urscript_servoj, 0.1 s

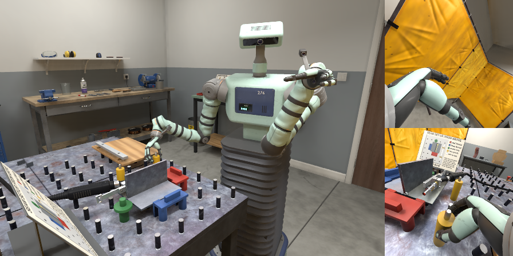R joints -3 12 39 120 80 -102 38, 362 -397 839, 14 49 -86, 94 -33 -3, 34, tips 12 15 105, 18 61 105, 3 61 106. L joints 61 -10 30 134 21 -106 97, 531 259 1266, 88 -46 -8, -47 -88 -5, 81, tips 13 10 103, 18 -89 104, 3 -89 105. Torso joints 250. Base. Camera 1181 337 1313, -81 -51 -28, -53 85 -1
servoj([-0.0544, 0.2128, 0.6794, 2.0935, 1.4047, -1.7797, 0.6706]) # right
rq_move(147) # right
set_thumb([0.012, 0.015, 0.105]) # right
set_index([0.018, 0.061, 0.105]) # right
set_middle([0.003, 0.061, 0.106]) # right
servoj([1.0633, -0.1796, 0.5158, 2.3465, 0.3592, -1.8579, 1.6900]) # left
rq_move(0) # left
set_thumb([0.013, 0.010, 0.103]) # left
set_index([0.018, -0.089, 0.104]) # left
set_middle([0.003, -0.089, 0.105]) # left
set_torso([0.250])
set_base([0.000, 0.000, 0.0000])

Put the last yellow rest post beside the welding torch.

rq_move(128) # right
set_thumb([0.012, 0.010, 0.105]) # right
set_index([0.018, 0.067, 0.105]) # right
set_middle([0.003, 0.067, 0.106]) # right
set_base([0.000, 0.000, -0.0001])
